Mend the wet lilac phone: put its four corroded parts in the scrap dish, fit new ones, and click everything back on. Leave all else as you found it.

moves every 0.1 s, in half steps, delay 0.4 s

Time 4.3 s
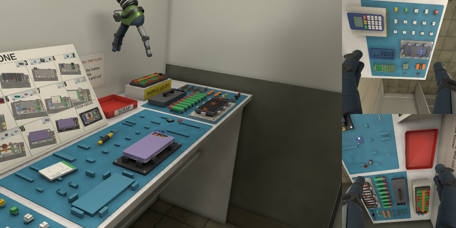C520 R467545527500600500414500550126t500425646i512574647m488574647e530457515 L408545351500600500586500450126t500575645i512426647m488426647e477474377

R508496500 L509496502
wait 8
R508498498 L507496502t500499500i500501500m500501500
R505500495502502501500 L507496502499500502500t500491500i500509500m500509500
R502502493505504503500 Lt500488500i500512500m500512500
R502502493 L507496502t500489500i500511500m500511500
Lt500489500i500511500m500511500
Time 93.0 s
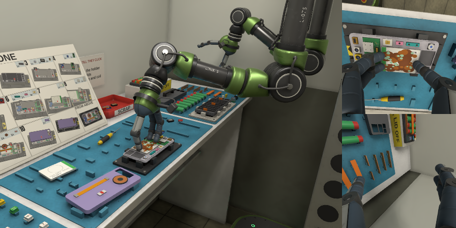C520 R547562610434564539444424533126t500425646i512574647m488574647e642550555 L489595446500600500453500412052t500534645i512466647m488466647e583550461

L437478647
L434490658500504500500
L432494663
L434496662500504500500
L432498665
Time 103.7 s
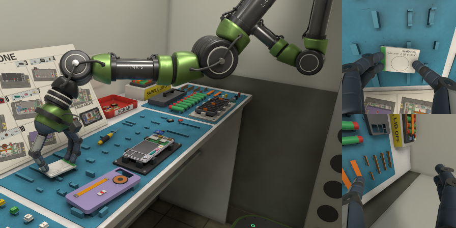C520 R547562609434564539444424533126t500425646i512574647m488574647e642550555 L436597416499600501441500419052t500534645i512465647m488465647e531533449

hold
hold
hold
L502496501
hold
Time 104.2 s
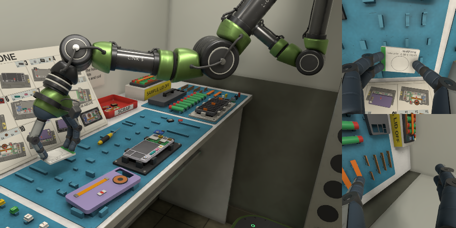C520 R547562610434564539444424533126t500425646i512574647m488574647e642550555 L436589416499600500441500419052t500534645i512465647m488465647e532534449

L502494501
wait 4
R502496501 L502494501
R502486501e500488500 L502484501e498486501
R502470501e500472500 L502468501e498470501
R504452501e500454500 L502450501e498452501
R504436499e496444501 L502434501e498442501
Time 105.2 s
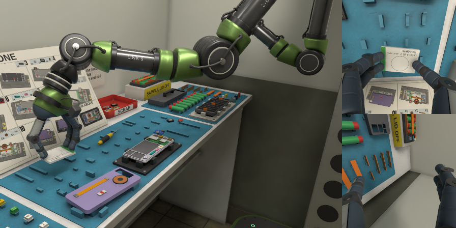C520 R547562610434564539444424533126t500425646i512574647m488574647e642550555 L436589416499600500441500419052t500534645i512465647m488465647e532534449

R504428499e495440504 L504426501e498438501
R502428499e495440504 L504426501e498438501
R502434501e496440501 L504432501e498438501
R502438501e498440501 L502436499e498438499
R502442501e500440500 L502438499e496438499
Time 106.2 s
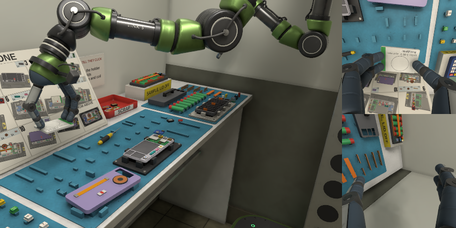C520 R547542609434564539444423533126t500425646i512574647m488574647e641532555 L436568416499600500441500419052t500534645i512465647m488465647e532516449

L502472501
hold
hold
hold
hold
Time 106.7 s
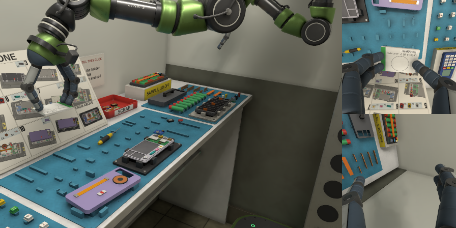C520 R547532610434564539444424533126t500425646i512574647m488574647e642521555 L436558416499600500441500419052t500534645i512465647m488465647e532505449

B496499502
B486496509
B476493516
R512494497 B475493517
B485496510
hold
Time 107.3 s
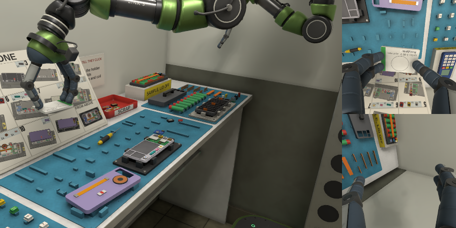C520 R547531609434565539444424533126t500425646i512574647m488574647e642518555 L437558416500600500441500419052t500534645i512465647m488465647e532502449

hold
hold
hold
hold
hold
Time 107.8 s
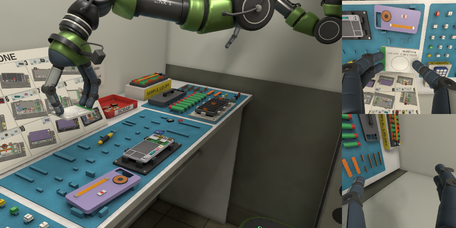C520 R554530603432564536444423530126t500425646i512574647m488574647e649518553 L451556405498600501444500417052t500534645i512465647m488465647e543502443

hold
hold
hold
hold
hold
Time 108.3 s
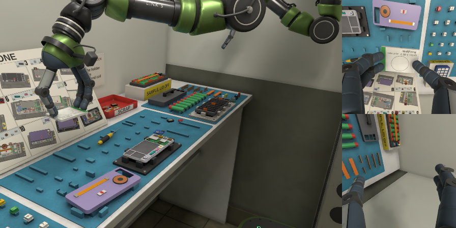C520 R552531604433564536443423530126t500425646i512574647m488574647e649518553 L449557406499600500444500417052t500534645i512465647m488465647e543503443

hold
hold
L522494515
L537496534500498500500
L564498563500496500500
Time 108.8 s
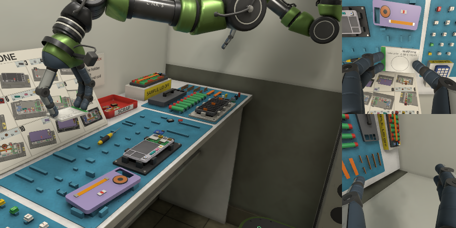C520 R551531604433565536443424530126t500425646i512574647m488574647e648518553 L448558406500600500444500417052t500534645i512465647m488465647e542502443

L588500586500492500500
L607498604500492500500
L620498613500490500500
L627496618500492498500
L627500618500490498500
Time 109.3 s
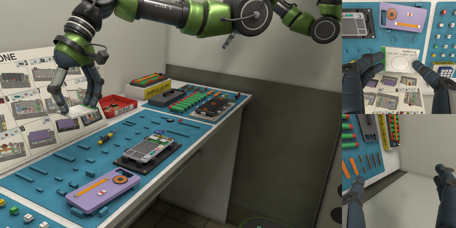C520 R552531604433564536443423530126t500425646i512574647m488574647e649518553 L452557410499600500445500417052t500534645i512465647m488465647e547505446

L622516615500492498500
L611542605501492498500
L585584578501494498500
L552622547
L526646523
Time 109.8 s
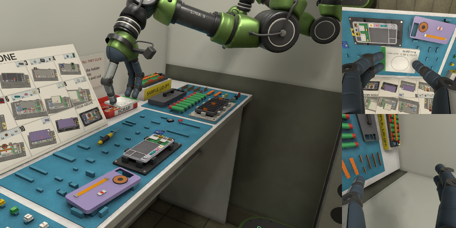C520 R552531604433564536443423530126t500425646i512574647m488574647e649518553 L476557433499600500450499413052t500534645i512465647m488465647e568515455

L510648508
L505624503
L504592501
L502556500
L502530500
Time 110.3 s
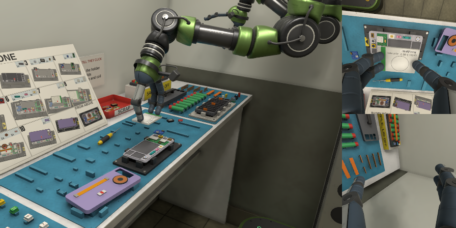C520 R552531604433564536443424530126t500425646i512574647m488574647e648518553 L489576445500600500453500412052t500534645i512465647m488465647e583518458

L502512500
hold
hold
hold
hold
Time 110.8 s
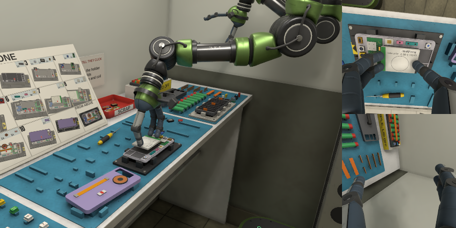C520 R552531604433564536443424530126t500425646i512574647m488574647e648518553 L489592446500600500453500412052t500534645i512465647m488465647e582518458

hold
L501500498
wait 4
L500504500498500500500
L498510499
L496512499
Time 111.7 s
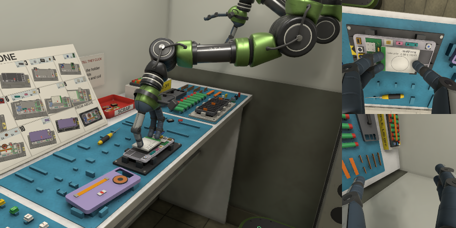C520 R552531604433564536443424530126t500425646i512574647m488574647e648518553 L489592445500600500453500412052t500534645i512465647m488465647e582518458

L498510499
L499506502
hold
L503502503502500501500
L502504501504500501500
hold
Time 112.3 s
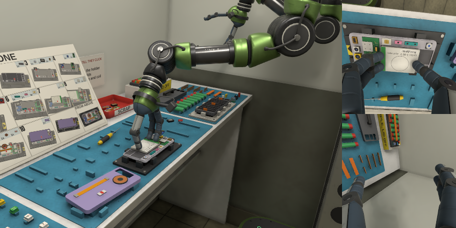C520 R552531604433564536443424530126t500425646i512574647m488574647e648518553 L488594445500600499453499412052t500534645i512465647m488465647e581518458

L501502498502500501500
hold
hold
hold
L502498500t500486497
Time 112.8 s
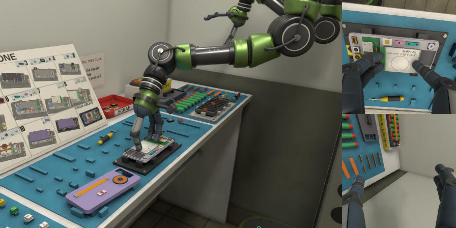C520 R552531604433564536443423530126t500425646i512574647m488574647e648518553 L488595446500600501453501412052t500534645i512465647m488465647e581518458

L502496500t500490499i500508499m500509499
L502482500t500498500i500503500m500503500
L502470500t500504500i500499500m500499500
L502470500t500505500i500498500m500498500
Lt500505500
Lt500502500
L502496500
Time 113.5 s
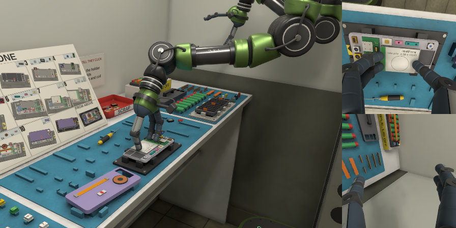C520 R552531604433564536443424530126t500425646i512574647m488574647e648518553 L488594445499600501453501412052t500534645i512465647m488465647e581518458

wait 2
Lt500502500i500498500m500498500
Lt500511503i500489502m500489502
Lt500523503i500477502m500476502
Lt500530501i500473501m500469500
Lt500526498i500474498m500475498
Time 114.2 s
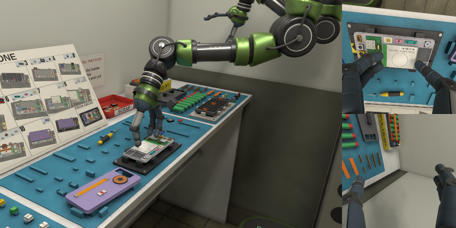C520 R552531604433564536443424530126t500425646i512574647m488574647e648518553 L488591445499600501453501412058t500538645i512463647m488463647e582518458

Lt500515497m500485497
hold
Li500497499
hold
L503492505502498500500t500492500i500508500m500508500
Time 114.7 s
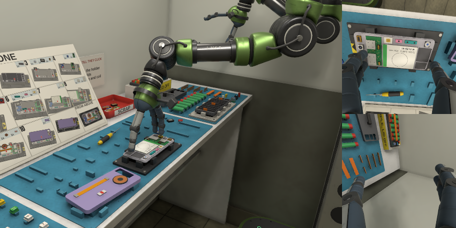C520 R552531604433564536443424530126t500425646i512574647m488574647e648518553 L488591445499600501453501412124t500572647i512431648m488430648e582518458

L508484517504494501500t500488500i500512500m500512500
L516480533506490501500i500511500m500511500
L524484548511486502500t500490499i500510499m500511499
L527490559513484501500t500490500i500511500m500511500
L530496565515482501500t500489500i500511500m500511500
L531498569514482499500t500489500i500512500m500512500
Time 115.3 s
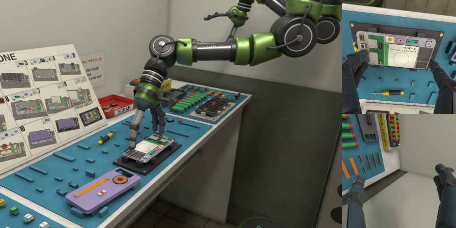C520 R552531604433564536443424530126t500425646i512574647m488574647e648518553 L489590447499600502454502411112t500565646i512436647m488436647e582518458

L530498567514482499500t500489498i500511496m500512495
L531498569514482499500t500489494i500511492m500512491
L531500569514480499500t500488488i500513485m500513485
L530500567514480499500t500488485i500512487m500511488
L530500567516480498500t500489490i500511492m500510493
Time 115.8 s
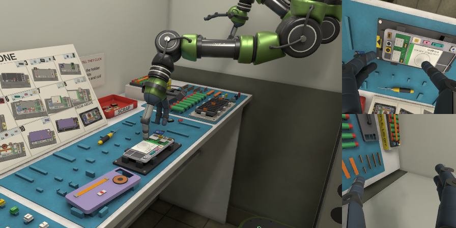C520 R552531604433564536443424530126t500425646i512574647m488574647e648518553 L494589458498599510464509407080t500550646i512453647m488453647e586518458

L528498567516482498500t500489495i500510498m500510498
L531498569516482498500t500490498i500512499m500513499
L531500569516482496500t500487499i500512499m500512499
L531500569516482496500t500497499i500501499m500501499
L530500567516482496500t500496498i500502499m500502499
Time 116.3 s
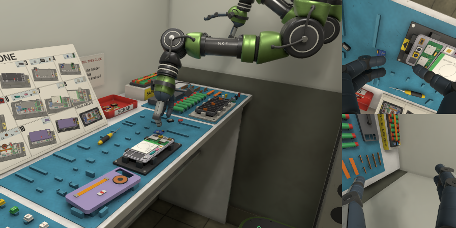C520 R552531604433564536443424530126t500425646i512574647m488574647e648518553 L499589472497598519477518404042t500531631i512472631m488472631e588518458

L530500567516482496500t500495500i500504500m500503500
L530500567516482496500t500496501i500504501m500504501
L528498567516482496500t500496501i500504501m500503501
L529498569515482494500t500498499i500502499m500502499
L529498569515482494500t500495497i500504498m500504498
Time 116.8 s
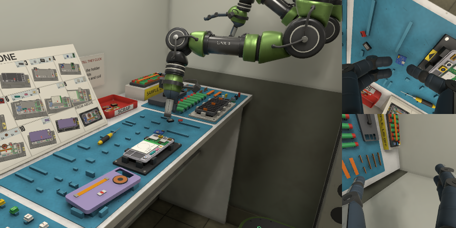C520 R552531604433564536443424530126t500425646i512574647m488574647e648518553 L505589485495596528489528405022t500520628i512481630m488482630e590518458

L530500567515482494500t500499500i500501500m500501500
L530502567515482494500i500500501
L529510563515484494500
L526524558513486495500
L519536545511490495500
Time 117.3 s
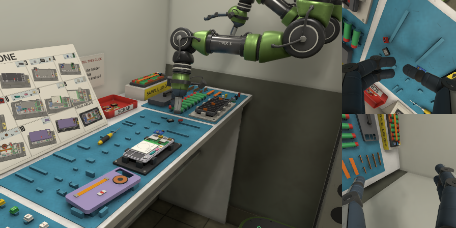C520 R552531604433564536443424530126t500425646i512574647m488574647e648518553 L510589499494593537501537407010t500514628i512487630m488487629e591518459

L513544528
L507540513
L505530503
hold
hold
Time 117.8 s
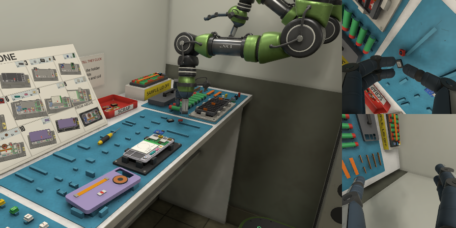C520 R552531604433564536443424530126t500425646i512574647m488574647e648518553 L515593510493590544512544411011t500515629i512486631m488487630e590518459

hold
L500500500
hold
hold
hold
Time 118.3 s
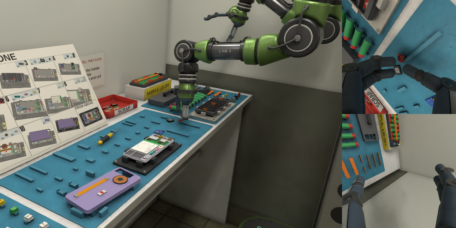C520 R552531604433564536443424530126t500425646i512574647m488574647e648518553 L515597511493589545513545412011t500515629i512486631m488487630e589518460

L501510506502502500500
L499522513501504498500
L500530516501506498500
L498530517
L500522518
L499514523
L498508527
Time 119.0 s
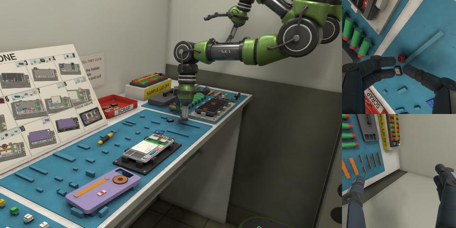C520 R552531604433564536443424530126t500425646i512574647m488574647e648518553 L515598512494589545512546412011t500515629i512486631m488487630e588518460

L498504527
L499502521
Lt500501501
hold
hold
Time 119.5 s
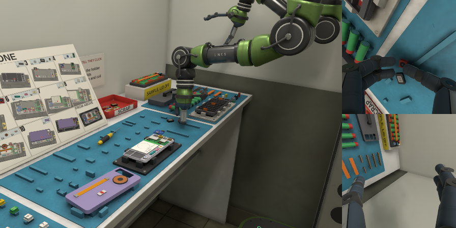C520 R552531604433564536443424530126t500425646i512574647m488574647e648518553 L514603516496589545511546412011t500515629i512486631m488487630e584518463

hold
Lt500502502
hold
Lt500503502
hold
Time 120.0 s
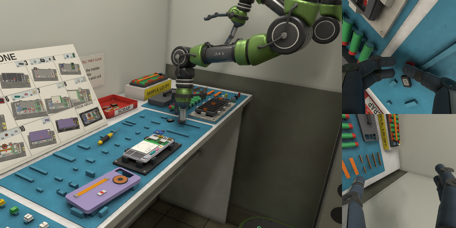C520 R552531604433564536443423530126t500425646i512574647m488574647e648518553 L514603519496589545511546412010t500514629i512486631m488487630e583518464

L503500495
L502496491
L504492489t500503502
L502486491t500503502
L503478495
L501466498t500500499
L502448500t500498499
L502432500t500498499
L502432500
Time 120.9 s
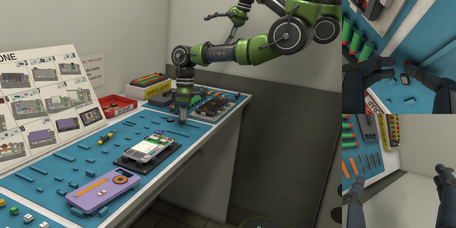C520 R552531604433564536443424530126t500425646i512574647m488574647e648518553 L514602518496589545511546412013t500517631i512486631m488487630e584518464

L502446500
L502466500
hold
hold
hold
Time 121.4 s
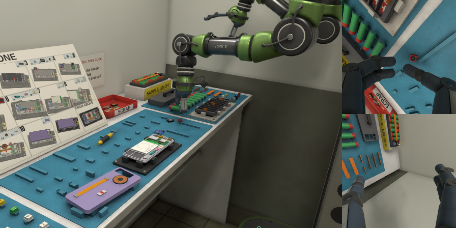C520 R552531604433564536443424530126t500425646i512574647m488574647e648518553 L514592518496589545511546412012t500515630i512486631m488487630e586518462

hold
B500502500
B500512500
B500527500
B500541499
B499549499
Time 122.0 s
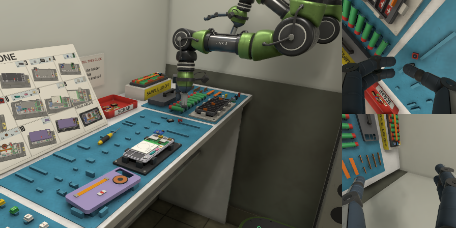C520 R552531604433564536443424530126t500425646i512574647m488574647e648518553 L514589518496589546511546412012t500515630i512486631m488487630e587518462

B499548499
B499540500
B500524500
R510504516
hold
